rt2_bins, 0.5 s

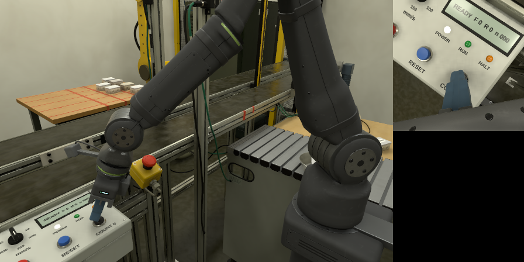R 395 428 143, 26 30 -92, 75 -66 0, 0. Camera -93 631 561, 61 -68 -41, -75 -67 0

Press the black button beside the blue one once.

0 120 119 172 129 128 128 162
